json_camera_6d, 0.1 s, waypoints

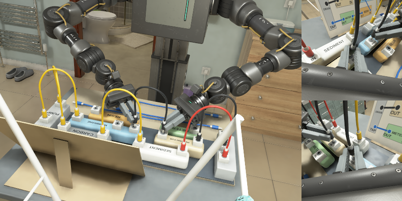R -58 58 914, 52 77 -36, -79 27 -55, 14. L 52 81 899, -82 55 -14, -46 -50 73, 14. Base. Camera 648, 9 -85 -53
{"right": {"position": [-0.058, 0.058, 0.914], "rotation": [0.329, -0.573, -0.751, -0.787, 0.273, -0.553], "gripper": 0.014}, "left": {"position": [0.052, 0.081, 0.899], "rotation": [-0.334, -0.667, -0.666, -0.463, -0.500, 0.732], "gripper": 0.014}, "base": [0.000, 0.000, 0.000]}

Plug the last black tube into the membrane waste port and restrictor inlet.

{"right": {"position": [-0.058, 0.063, 0.917], "rotation": [0.329, -0.573, -0.751, -0.787, 0.273, -0.554], "gripper": 0.000}, "left": {"position": [0.051, 0.084, 0.902], "rotation": [-0.334, -0.667, -0.666, -0.463, -0.499, 0.733], "gripper": 0.000}, "base": [0.000, 0.000, 0.000]}
